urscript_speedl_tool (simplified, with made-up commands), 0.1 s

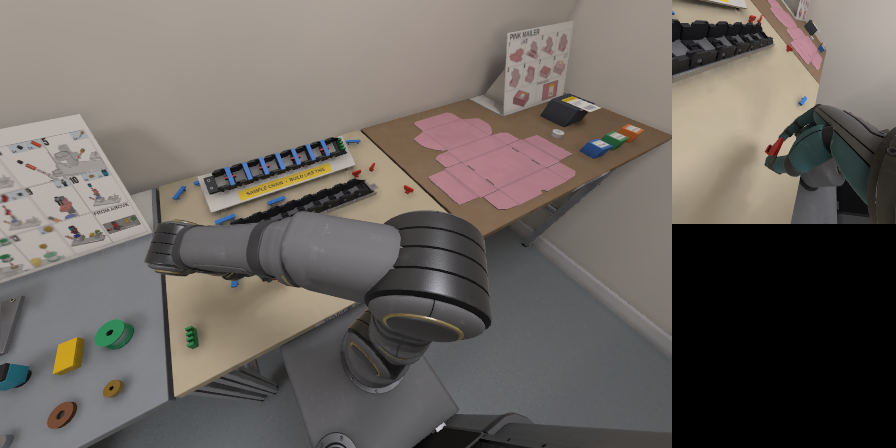R -122 461 229, 0 100 -1, 91 1 41, 16, tips 13 20 104, 13 59 105, 5 38 53. Base. Head -27 52. Camera 1375, 0 78 62, 100 0 0

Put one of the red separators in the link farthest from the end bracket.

speedl(in_tool([0.230, -0.037, -0.027, 0.00, 0.00, 0.00]), a=5)
rq_move(253)
set_thumb([0.000, 0.000, 0.000])
set_index([0.000, 0.000, 0.000])
set_middle([0.000, 0.000, 0.000])
set_base([0.000, 0.000, 0.00])
set_head([0.00, 0.00])
